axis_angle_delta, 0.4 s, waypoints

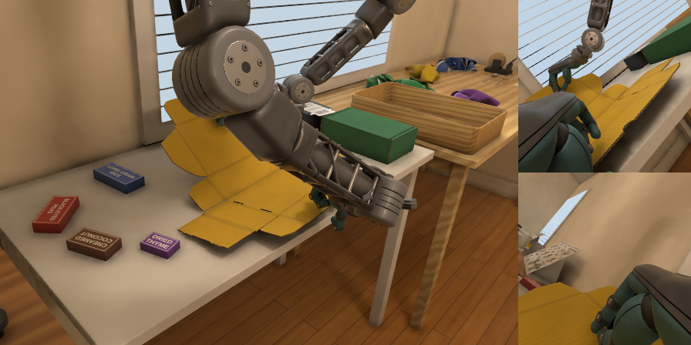R 289 -82 873, 38 57 -73, 40 61 68, 0, tips 12 43 121, 23 48 125, 3 51 126, -12 51 122. L -70 -32 777, 38 -21 -90, -80 43 -43, 28, tips 16 -17 107, 16 -76 107, 6 -43 74, -10 -40 66. Base. Camera -450 680 1271, 56 -69 -46, -77 -64 4

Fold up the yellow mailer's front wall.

right position: 0.0 0.0 0.0; rotation: -0.26 -0.33 -0.91 0.1; thumb: 0.1 0.0 0.0; index: 0.0 0.2 0.0; middle: 0.0 0.0 -0.1; ring: 0.0 0.0 0.0
left position: 2.4 -0.3 -1.3; rotation: 0.60 0.67 -0.43 0.5; gripper: 2.7; thumb: -0.1 0.0 0.0; index: 0.0 0.0 0.0; middle: 0.0 -0.1 0.0; ring: 0.0 0.0 0.0
base: 0.0 0.0 0.0
